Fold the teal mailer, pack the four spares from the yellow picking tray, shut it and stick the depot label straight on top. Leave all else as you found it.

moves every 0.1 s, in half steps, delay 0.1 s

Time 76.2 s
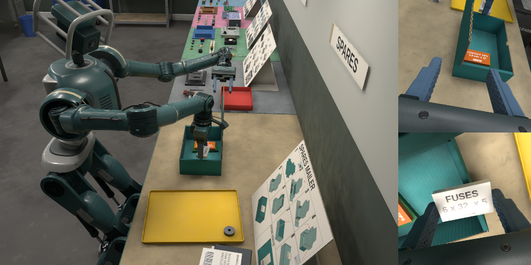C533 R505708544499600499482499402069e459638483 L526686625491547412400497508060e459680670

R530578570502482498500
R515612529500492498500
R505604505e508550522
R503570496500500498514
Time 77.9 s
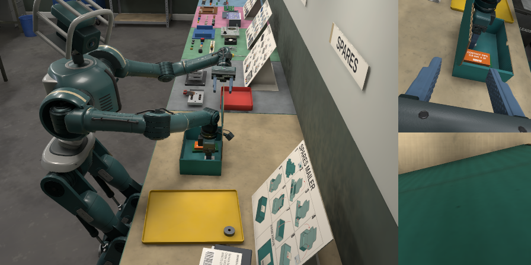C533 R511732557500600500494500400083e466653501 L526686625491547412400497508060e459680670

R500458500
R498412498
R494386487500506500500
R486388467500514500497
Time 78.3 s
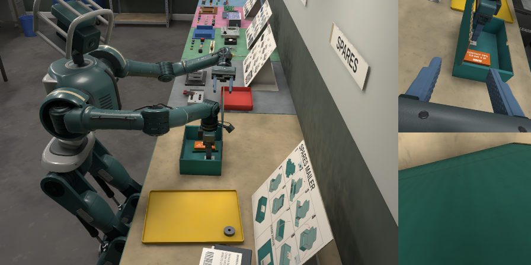C533 R510720556500600500493500400083e466648500 L526686625491547412400497508060e459680670

R470426428500532500500
R452472392500548502497e454466394
R445496372500554502497e441476386
R449502373500558500497
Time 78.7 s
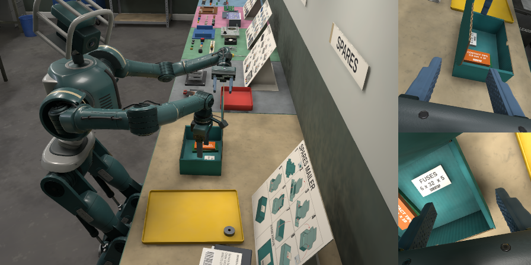C533 R501707535501600500462500407077e456636477 L526686625491547412400497508060e459680670

R467506374500568500497
R492512373500578502497
R525518383500584502497
R546520392498590502497e481510478
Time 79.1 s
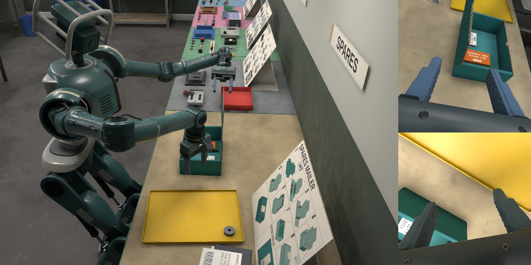C533 R498708511500600501424501435071e445637463 L526686625491547412400497508060e459680670

R555522398498592502497e494512491
R557520396498592500497e501516496
R555522396500590500497e504516501
R557522396498592498497
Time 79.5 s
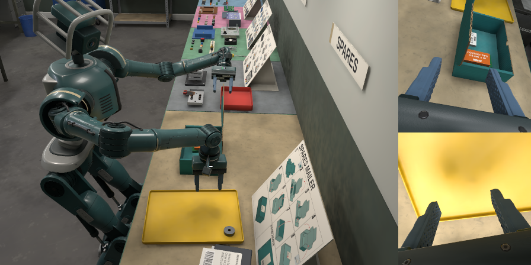C533 R510713488499600500400499499065e443640459 L526686625491547412400497508060e459680670

R559522399498592500497
R554520404498586500497
R545516419498572498497
R535512439498556498497
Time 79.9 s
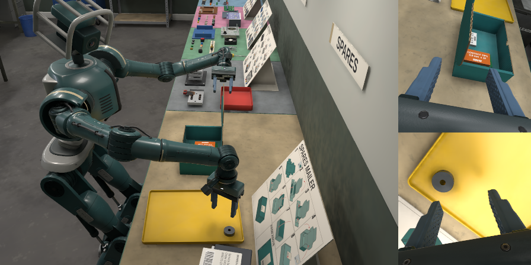C533 R521717467500600500421500561059e448645463 L526686625491547412400497508060e459680670

R520506469500530500497
R508502491500508500497
R502500500498500500497
R500500500498500500496
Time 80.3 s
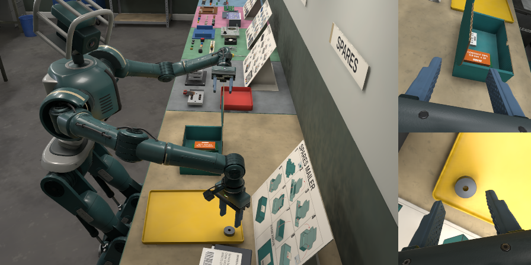C533 R525718461500600501434499575053e452649468 L526686625491547412400497508060e459680670

hold
R500502500500492500500
R500506500500464500500
R500512502500432500500
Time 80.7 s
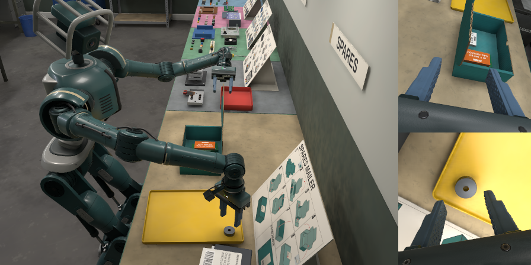C533 R525718461500600500430500572051e452649468 L526686625491547412400497508060e459680670

R500514502500412500500
R502514500502406500500
R502514500502406500500
R500514502500406500500
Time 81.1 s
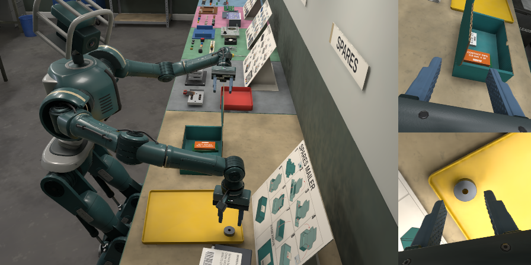C533 R525722461500600500400500507051e452652468 L526686625491547412400497508060e459680670

R500514502500404498500
R500516500502404500500
R500522500500404500500e505508507 Le500500500
R502526502500410500500
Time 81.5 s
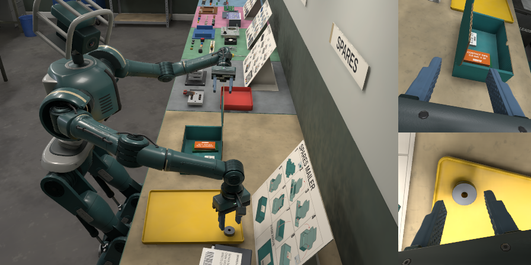C533 R525725461500600500415500447051e452654468 L526686625491547412400497508060e459680670

R500534500500434500500
R500540500500464500497
R500528500500484500500
R500508500500496500497
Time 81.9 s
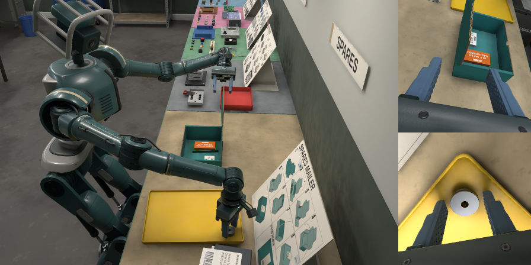C533 R525732461500600500444500417048e453658469 L526686625491547412400497508060e459680670

hold
R500500502500500500497
R500500500
R500500500500500500497
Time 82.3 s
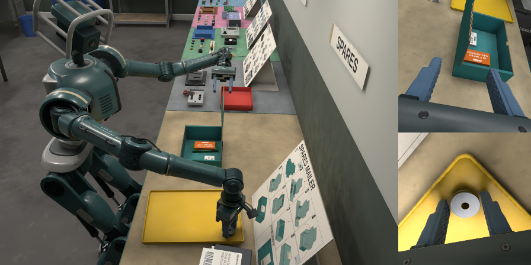C533 R525733461500600500445500416042e453658470 L526686625491547412400497508060e459680670

hold
R500500500500500500497
hold
R500500500500500500497
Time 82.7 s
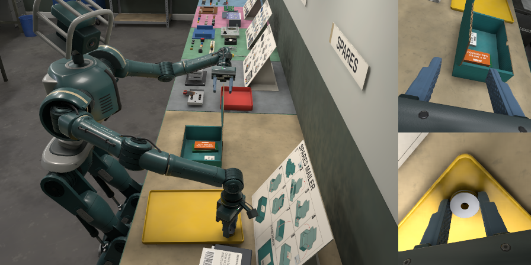C533 R525733461500600500445500416036e453658470 L526686625491547412400497508060e459680670

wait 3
R500456500
R497414508
R481404537500494500500
R461424572500486500500
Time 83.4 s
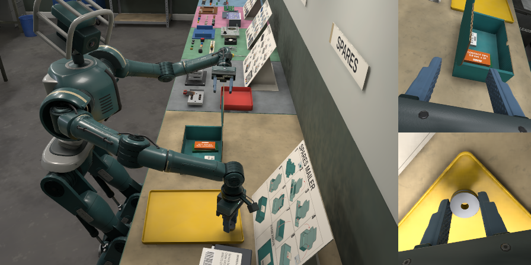C533 R524721463500600500445500416036e450650465 L526686625491547412400497508060e459680670

R448452598500480500500
R441472617500476500500
R437484625500476502500e485472491
R437486625502476502500e497472504
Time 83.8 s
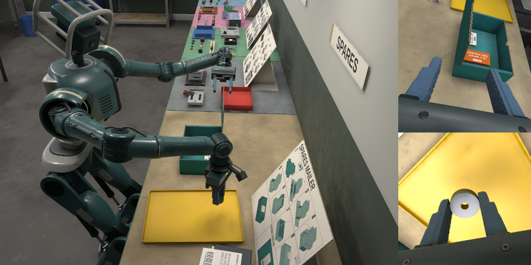C533 R515712482501600499457500410036e444643460 L526686625491547412400497508060e459680670

R437486625502474502500
R438486629502474500500
R450490631500478500500
R464494636500480502500e546486559
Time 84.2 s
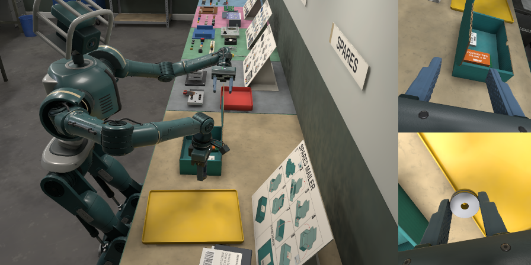C533 R501709509501600500475500403036e445638462 L526686625491547412400497508060e459680670

R477498638502482502500e553486577
R490500638502486500500
R494510637502488500500
R496530627502488500500
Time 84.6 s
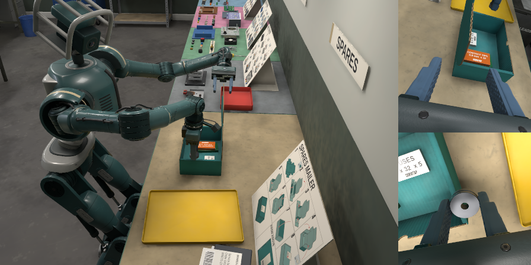C533 R496708538500600499488500401036e456636478 L526686625491547412400497508060e459680670

R497572585500492500500
R500610536e523554543
R501606508e513552521
R500574498502500498513e505540505
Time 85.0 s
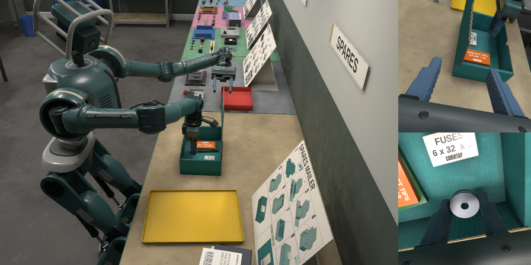C533 R495722558500600499493499400036e464644494 L526686625491547412400497508060e459680670

R500538498e502522500
R500512498e500502500
Re500498500
hold
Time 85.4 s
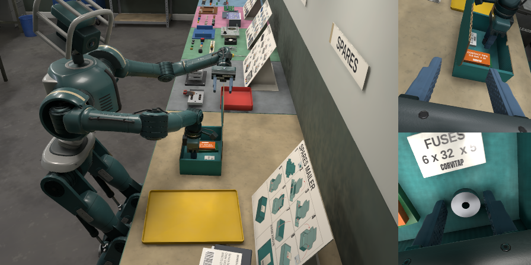C533 R495733558500600500493500400049e465649495 L526686625491547412400497508060e459680670

hold
hold
R500460500 L498506463499498496490
R500418498500500500511 L497510424499496492500
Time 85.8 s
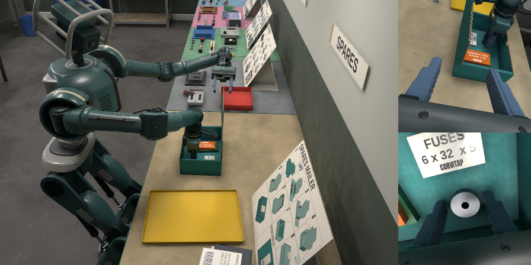C533 R495732558500600500493500400049e464647495 L526686624492547412400497508059e458681670

R501390494500502500500 L495512400
R502386486504510503500 L497514394501500496500
R506410452517534507500 L496512406
R511440415530558512500 L498508429500500500460
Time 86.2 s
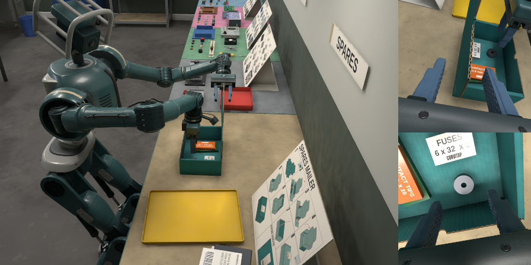C533 R495711556500600501490501400060e462638491 L526689605494548412400501507050e459686665

R515460393536572515500e434506379 L501504458500498500460
R518466389538578517500e425512387 L502500480498498500460
R523466394539578519500 L503500494
R527466403542574524500
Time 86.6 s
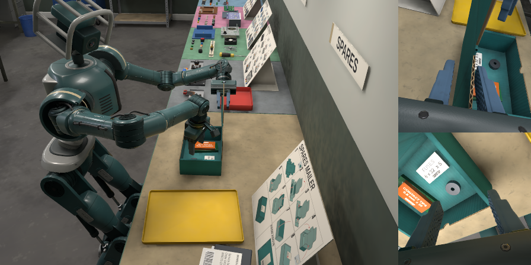C533 R499700535498596527443521421060e449639466 L526690595495547412400501506023e460688662

R534466425549566533500
R541464450556556538500
R549464462560550541500 L502500500500500500500
R555462465560548541500
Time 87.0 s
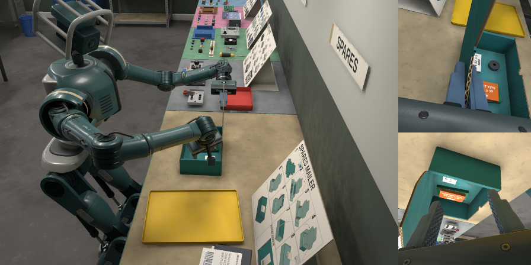C533 R506692519499579561408524468060e438646454 L526690594495547412400501506003e460688661

R576468473553542536500 L502502500500500500500
R595476482540532527500 L502502500502500502500
R593492504522518516500
R579504524507506505500
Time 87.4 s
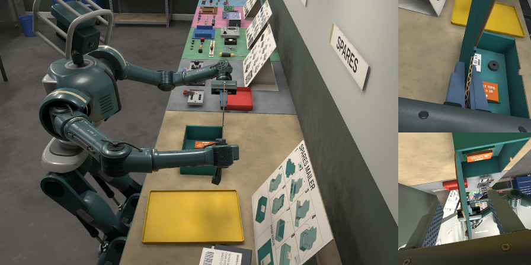C533 R522685512505550587400503504060e444654459 L526690594494547412400500506003e460688661

R566510538
R540514552
R514514559e515498521
R501508539
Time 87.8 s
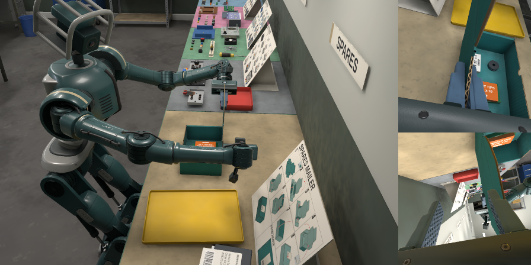C533 R535688521505547588400500506060e457657477 L526690594494547412400499506003e461688661

R500502514
hold
hold
R481502503500502500500
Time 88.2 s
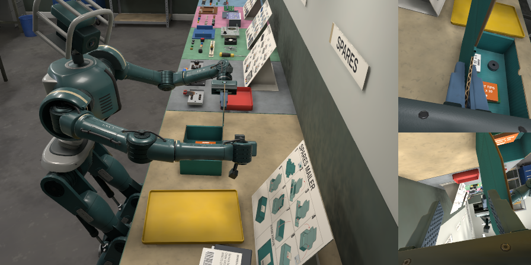C533 R535688524506547588400500506060e457656476 L526690594494547412400499506003e460688661

R460502505
R455500510
R462500520
R468500529
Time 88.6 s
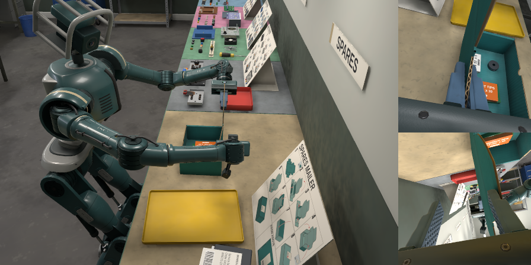C533 R529688525507547588400501508059e451656467 L526690594494547412400500507003e460688661

R475500536 L504502501500498500500
R480500541
R482502544500500500493
R484502546
